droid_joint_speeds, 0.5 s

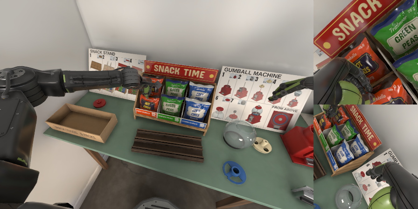R joints 111 85 -77 120 -77 81 -169, 377 -323 337, 0 1 -100, 89 46 0, 96, tips 15 -12 123, 21 106 124, 4 106 125, -13 107 122, -28 104 102. L joints 95 40 -103 99 50 -56 68, 591 138 155, 14 -1 -99, -98 13 -14, 0, tips 16 -33 126, 21 -48 120, 5 -45 116, -12 -50 118, -27 -57 109. Torso joints 462. Base. Head 9 45. Camera 103 11 583, 70 11 -71, 16 -99 0

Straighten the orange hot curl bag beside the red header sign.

[0.00, 0.00, 0.00, 0.00, 0.00, 0.00, 0.00, 0.00, 0.000, 0.000, 0.000, 0.000, 0.000, 0.000, 0.000, 0.000, 0.000, 0.000, 0.000, 0.000, 0.000, 0.000, 0.000, 0.00, 0.00, 0.00, 0.00, 0.00, 0.00, 0.00, 1.00, 0.000, 0.000, 0.000, 0.000, 0.000, 0.000, 0.000, 0.000, 0.000, 0.000, 0.000, 0.000, 0.000, 0.000, 0.000, 0.000, 0.000, 0.000, 0.000, 0.00, 0.00]
